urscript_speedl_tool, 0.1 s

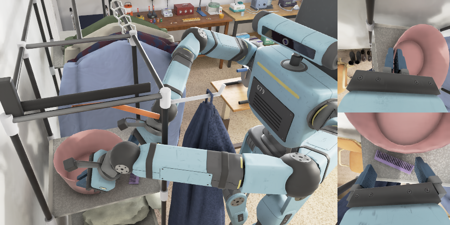R -81 656 617, -45 86 -25, -49 -1 87, 94. L -215 625 493, -71 70 13, -8 -26 96, 7. Camera 709, 1 62 79, 100 -2 0

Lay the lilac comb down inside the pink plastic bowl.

speedl(in_tool([-0.004, 0.005, 0.043, 0.00, 0.00, 0.00]), a=5) # right
rq_move(0) # right
speedl(in_tool([0.000, 0.000, 0.000, 0.00, 0.00, 0.00]), a=5) # left
rq_move(255) # left
